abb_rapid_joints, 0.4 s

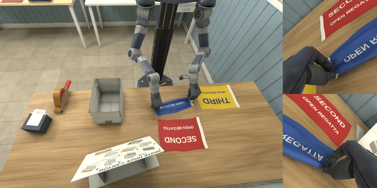R joints 23 37 -50 67 21 -57 12, 614 -132 825, -1 0 -100, 98 21 -1, 0, tips 17 38 126, 22 52 126, 9 52 126, -13 47 121, -28 49 109. L joints 32 30 -66 84 0 -71 49, 549 137 828, 0 0 -100, -98 -20 0, 0, tips 15 -40 125, 22 -52 126, 6 -49 125, -13 -47 121, -27 -49 109. Torso joints 629. Base. Camera 1090 -307 1745, -54 6 -84, 5 100 3
T_ROB_R: MoveAbsJ [23.0,37.4,-50.3,66.9,20.9,-56.8,12.1], vmax, fine, tool0;
T_ROB_R: g_MoveTo 0.0;
T_ROB_R: Set_thumb [17.0,37.8,125.6];
T_ROB_R: Set_index [22.1,52.2,126.1];
T_ROB_R: Set_middle [8.8,51.7,126.2];
T_ROB_R: Set_ring [-12.9,46.8,121.2];
T_ROB_R: Set_little [-27.9,48.7,109.4];
T_ROB_L: MoveAbsJ [32.1,29.9,-65.9,83.9,-0.1,-70.6,48.7], vmax, fine, tool0;
T_ROB_L: g_MoveTo 0.0;
T_ROB_L: Set_thumb [15.0,-40.0,125.1];
T_ROB_L: Set_index [21.7,-51.8,126.0];
T_ROB_L: Set_middle [6.3,-49.2,125.3];
T_ROB_L: Set_ring [-12.7,-47.0,121.4];
T_ROB_L: Set_little [-27.2,-49.3,108.7];
Set_torso [629.3];
Set_base [0.0,0.0,0.0];

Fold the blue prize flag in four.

T_ROB_R: MoveAbsJ [22.6,39.4,-48.8,72.1,19.7,-63.8,15.6], vmax, fine, tool0;
T_ROB_R: Set_thumb [20.5,80.9,101.8];
T_ROB_R: Set_index [18.5,29.0,114.7];
T_ROB_R: Set_middle [5.4,39.5,119.8];
T_ROB_R: Set_ring [-12.8,47.5,122.0];
T_ROB_R: Set_little [-27.7,49.5,109.4];
T_ROB_L: MoveAbsJ [30.2,35.3,-62.6,85.8,6.0,-74.7,44.2], vmax, fine, tool0;
T_ROB_L: Set_thumb [20.6,-80.5,101.8];
T_ROB_L: Set_index [18.7,-29.1,114.9];
T_ROB_L: Set_middle [5.0,-38.8,119.2];
T_ROB_L: Set_ring [-12.7,-47.2,121.1];
T_ROB_L: Set_little [-27.5,-49.6,109.2];
Set_base [0.0,-0.1,0.0];
